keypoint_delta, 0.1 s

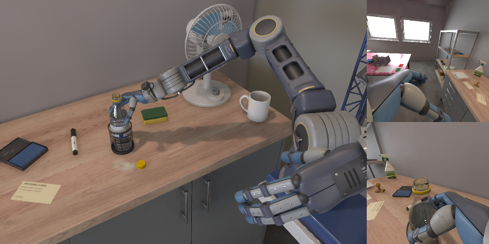R -218 664 927, -53 65 -55, -71 0 70, 69, tips 13 -1 105, 17 80 105, 3 80 105, -10 80 102. L 105 317 307, -57 61 55, 69 -3 73, 81, tips 13 10 103, 18 -89 104, 3 -89 105, -11 -90 102. Camera 798, 0 60 80, 100 1 0

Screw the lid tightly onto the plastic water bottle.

R508499508509499493492499509t500491498i501508499m500510500r500508500 L500500500
